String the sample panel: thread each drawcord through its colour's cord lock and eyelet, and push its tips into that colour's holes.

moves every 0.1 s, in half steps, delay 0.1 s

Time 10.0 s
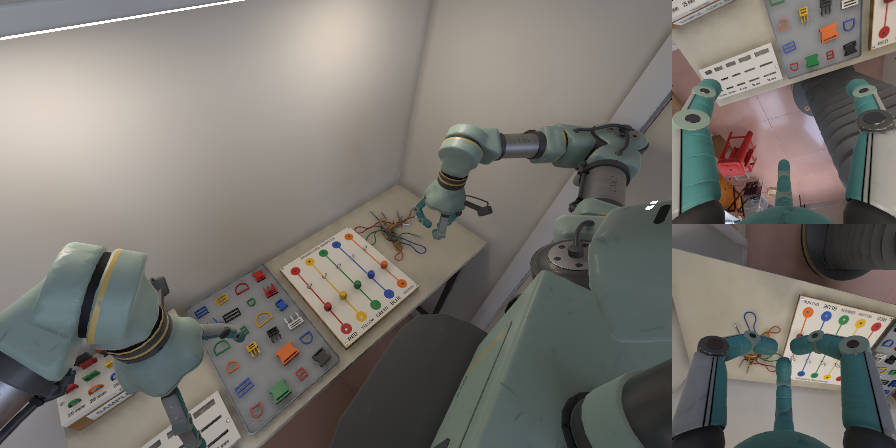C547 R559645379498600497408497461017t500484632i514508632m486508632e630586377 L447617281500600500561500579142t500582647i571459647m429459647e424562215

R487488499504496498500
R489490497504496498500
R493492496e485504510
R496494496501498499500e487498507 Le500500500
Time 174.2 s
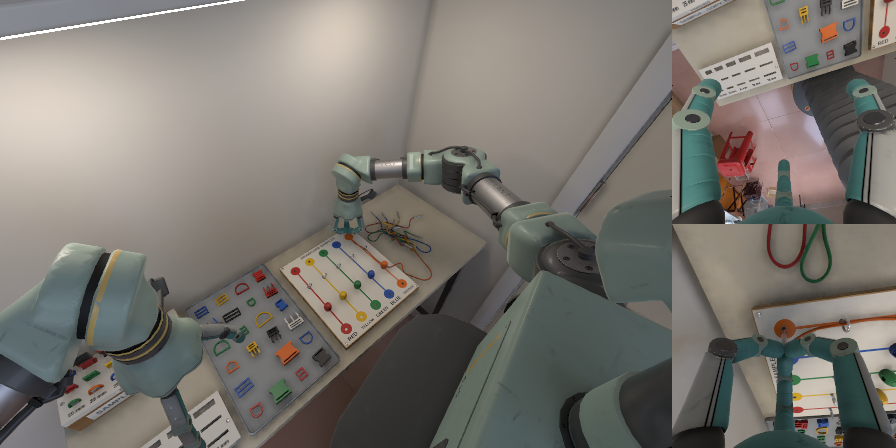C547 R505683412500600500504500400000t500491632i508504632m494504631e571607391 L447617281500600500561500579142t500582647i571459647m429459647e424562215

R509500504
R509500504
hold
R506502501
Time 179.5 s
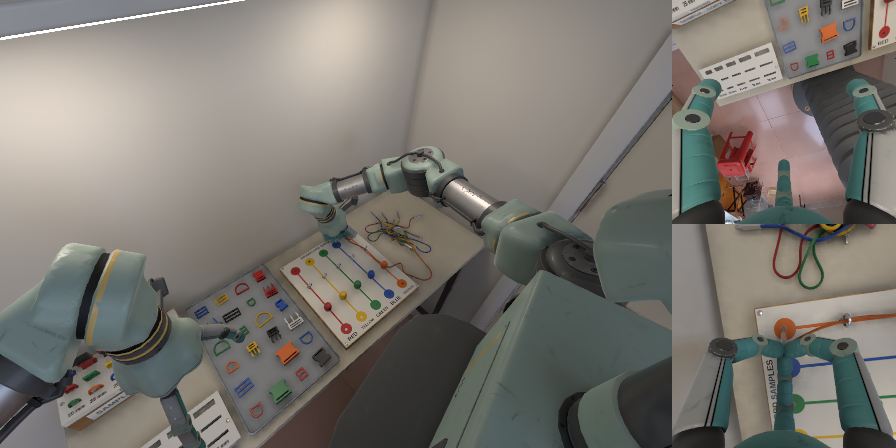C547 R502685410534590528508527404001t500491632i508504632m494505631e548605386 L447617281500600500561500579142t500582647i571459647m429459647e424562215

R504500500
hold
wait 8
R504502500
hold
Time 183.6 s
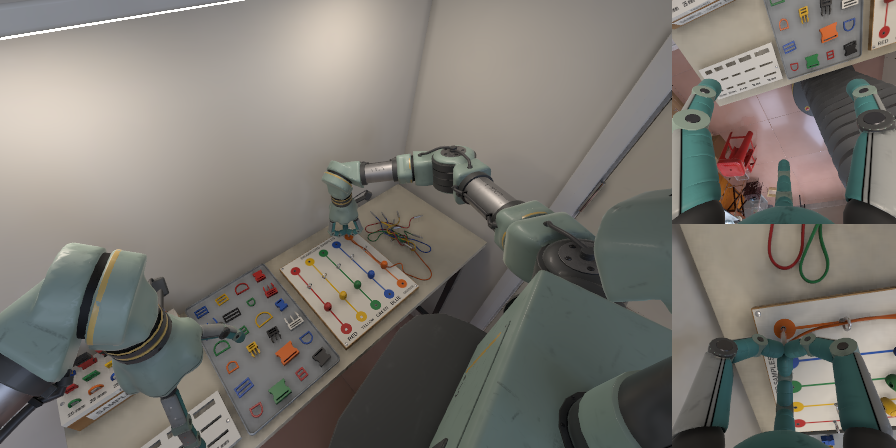C547 R504683411509599507504507400001t500491632i508504632m494505631e565606391 L447617281500600500561500579142t500582647i571459647m429459647e424562215

R501496498
hold
hold
hold
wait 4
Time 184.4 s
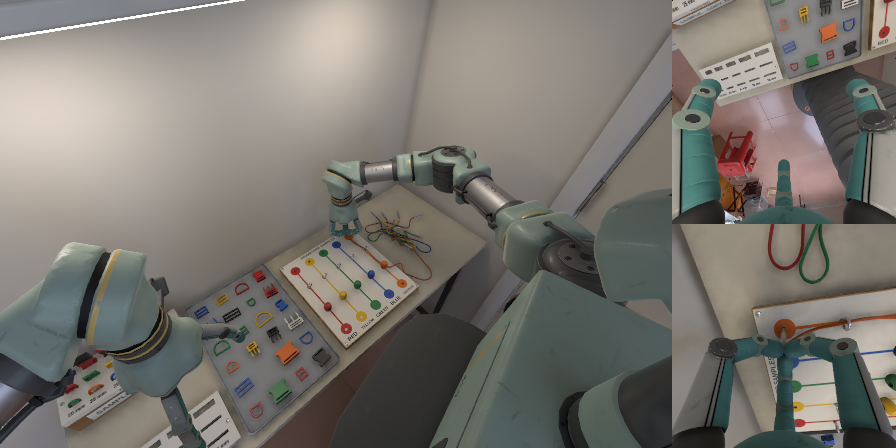C547 R504683411509599507504507400001t500491633i508504632m494505631e565606391 L447617281500600500561500579142t500582647i571459647m429459647e424562215

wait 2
R503498499499500502500
R504500500
R506500501498500505500
R508500501496500505500
R509500504495500506500
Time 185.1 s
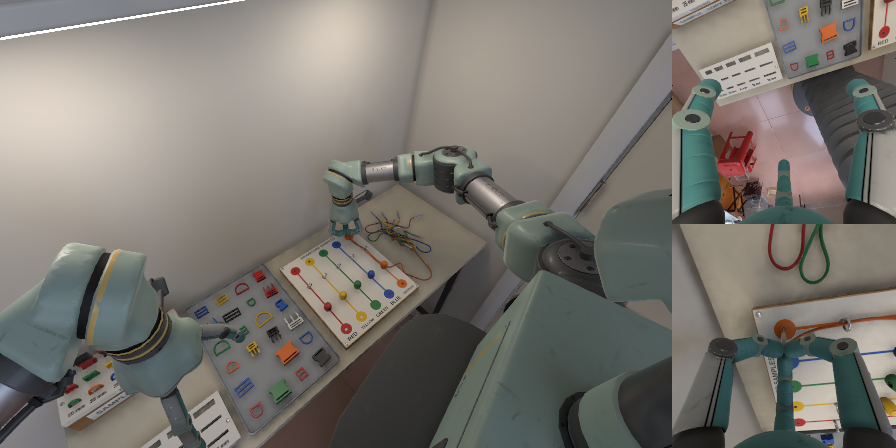C547 R504683411508599507504506400001t500491632i508504632m494505631e566606391 L447617281500600500561500579142t500582647i571459647m429459647e424562215

R509502504495500506500
R509502504495500506500
R509502504495500506500
R509504504495500506500
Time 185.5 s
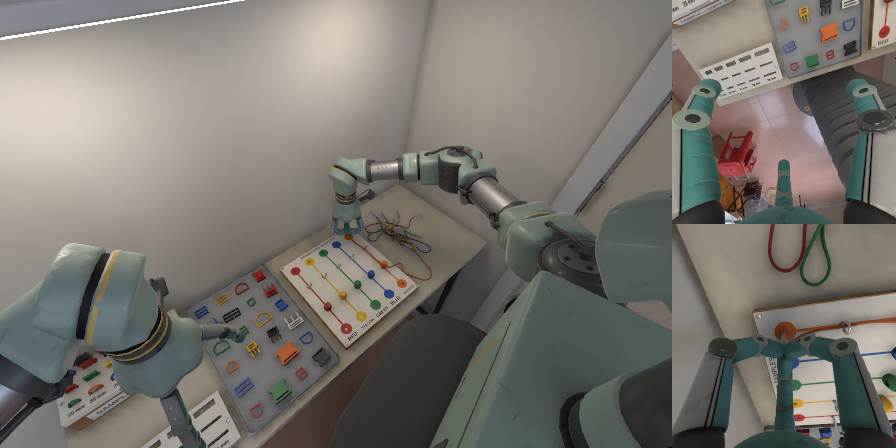C547 R505683412504600503504503400001t500491632i507504632m494505631e569607391 L447617281500600500561500579142t500582647i571459647m429459647e424562215

R507504503495500506500
R506504501
hold
R504502500
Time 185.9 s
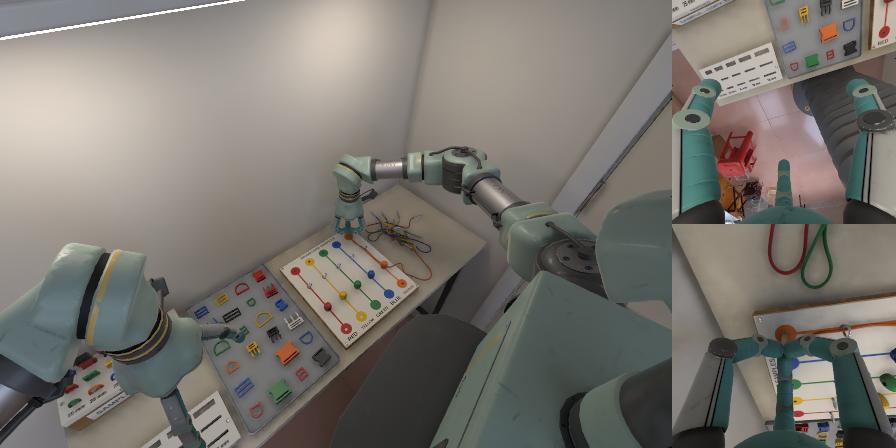C547 R506684413500600500504500400000t500491632i508504632m494505631e571607391 L447617281500600500561500579142t500582647i571459647m429459647e424562215

hold
hold
hold
hold
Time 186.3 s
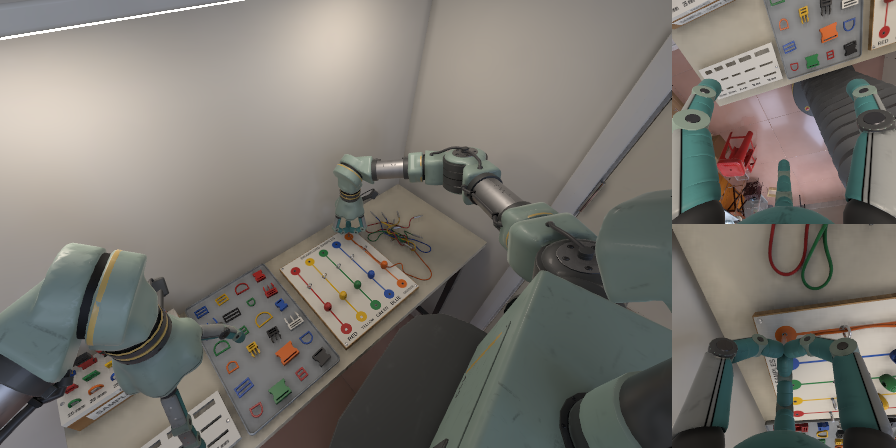C547 R506684413500600500504500400000t500491632i508504632m494505631e572607391 L447617281500600500561500579142t500582647i571459647m429459647e424562215

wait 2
R503504499
R503506499
R503508499
R503510497
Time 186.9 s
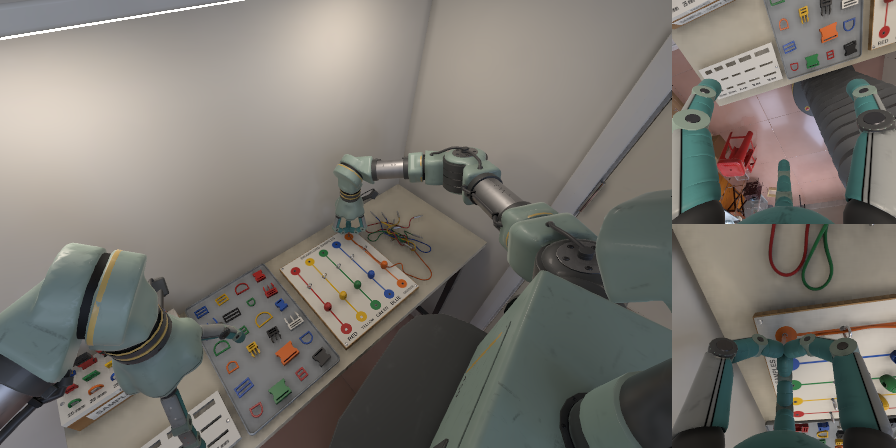C547 R506684413500600500504500400000t500491632i508504632m494505631e572607391 L447617281500600500561500579142t500582647i571459647m429459647e424562215

R503512497
R503512497
R503512497
R501508498
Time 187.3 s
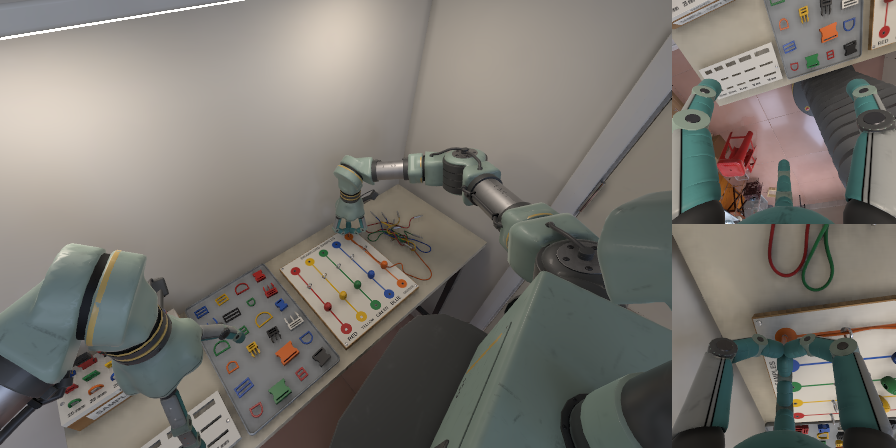C547 R507685413500600500504500400000t500491632i508504632m494505631e572608391 L447617281500600500561500579142t500582647i571459647m429459647e424562215

hold
hold
hold
hold
hold
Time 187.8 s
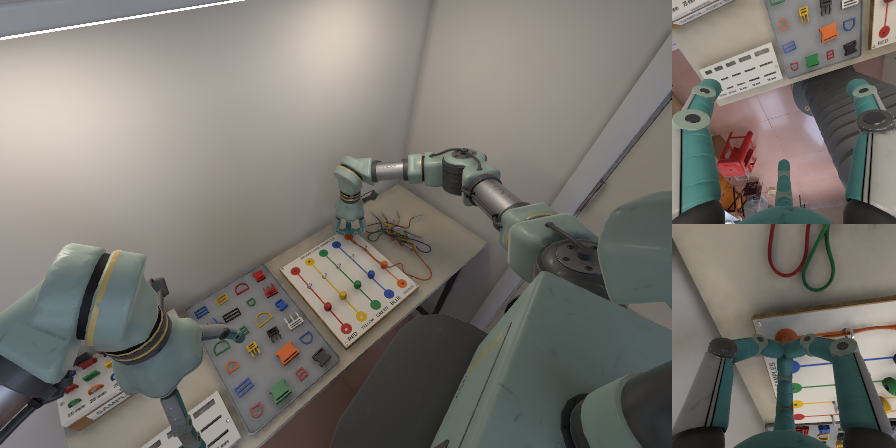C547 R507685413500600500504500400000t500491632i508504632m494505630e571608391 L447617281500600500561500579142t500582647i571459647m429459647e424562215

R503504497t500501499i498499499m501498500
R503502497t500498500i501501500m497500501
R503500497t500494500i505503500m493503502
R501496498t500493501i506504501m492504502
R501490498i506504501m491504503
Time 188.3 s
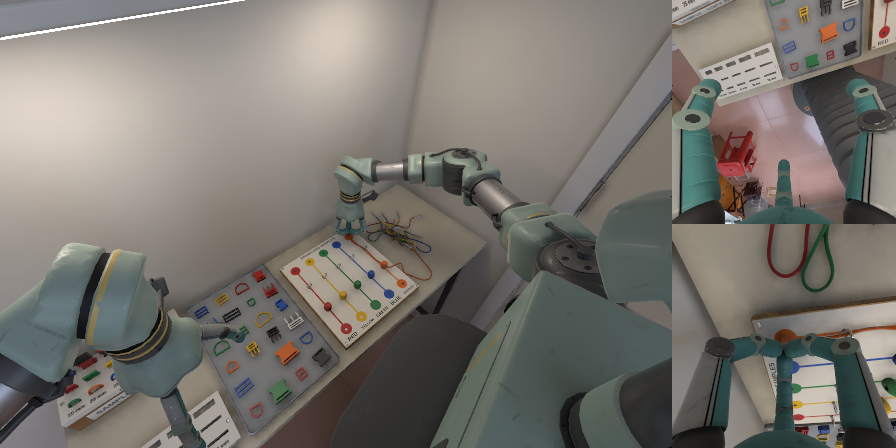C547 R507685413500600500504500400006t500488632i510505632m492505630e572608391 L447617281500600500561500579142t500582647i571459647m429459647e424562215

R501480498
R507456494500498500500i501501500m498501501
R518436490500494500500
R549440478500478500500
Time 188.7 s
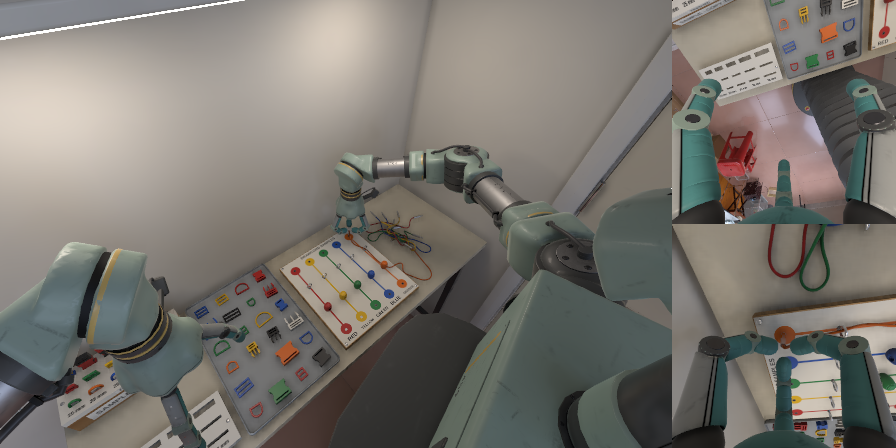C547 R507681413500600500504500400017t500484633i514508633m485508633e572607391 L447617281500600500561500579142t500582647i571459647m429459647e424562215

R584462465500462500500
R612484456498450499500
R620492453498446499500
R621496451498444499500
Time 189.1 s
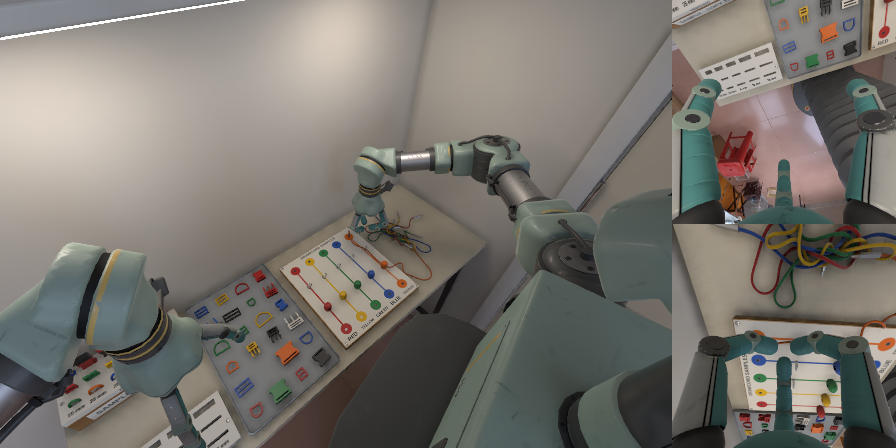C547 R522675407500600500528500404017t500484633i514508633m486508633e587601392 L447617281500600500561500579142t500582647i571459647m429459647e424562215

R619498450500444500500
R617502449500444500500
R616508451500446500500
R605530457498452499500
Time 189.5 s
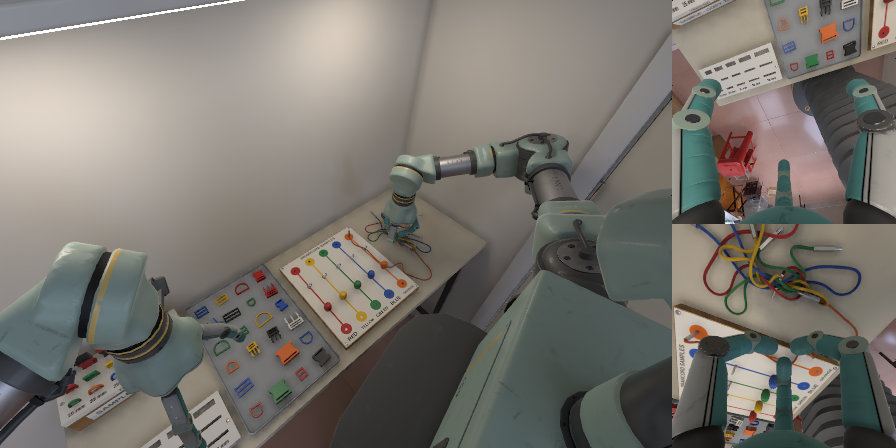C547 R544675399500600501559501419017t500484633i514508633m486508633e609597388 L447617281500600500561500579142t500582647i571459647m429459647e424562215

R591552464498458499500
R565560472498470499500
R542552479500480500500
R520530489
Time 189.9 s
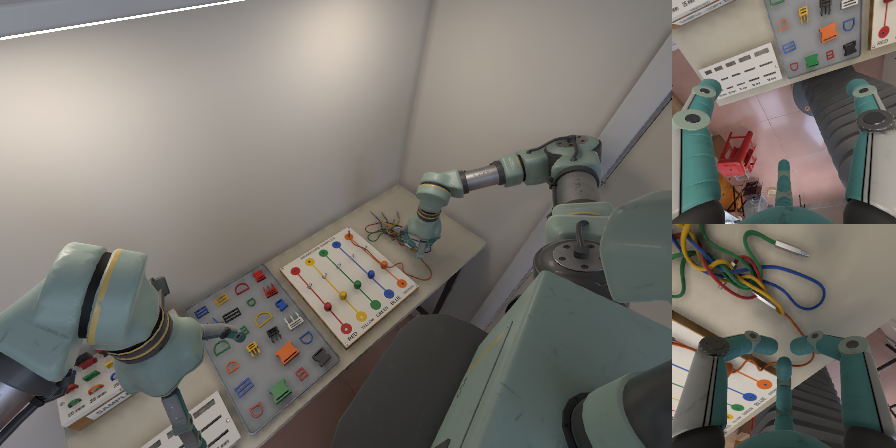C547 R559684393500600500577500436017t500484633i514508633m486508633e622595382 L447617281500600500561500579142t500582647i571459647m429459647e424562215

R509512495500496500500
hold
R502496496
hold
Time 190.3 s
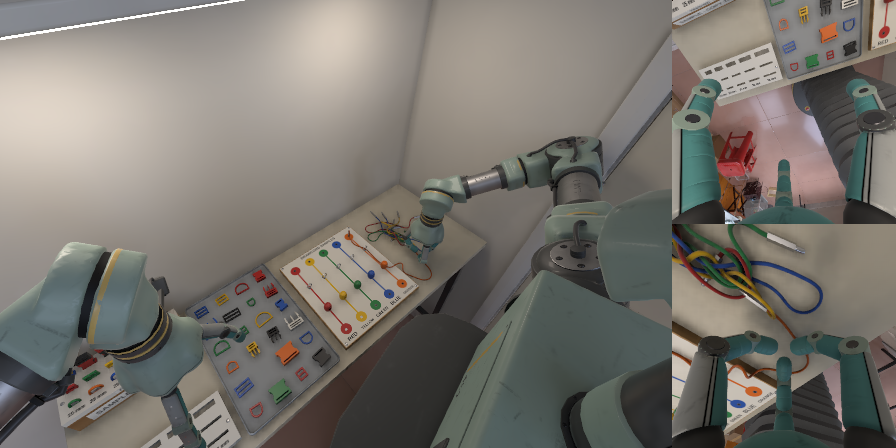C547 R561687392500600500579500439017t500484633i514508633m486508633e623595382 L447617281500600500561500579142t500582647i571459647m429459647e424562215

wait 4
R499498497
R499496497
hold
R499496497
hold
hold
R503502499500480500500
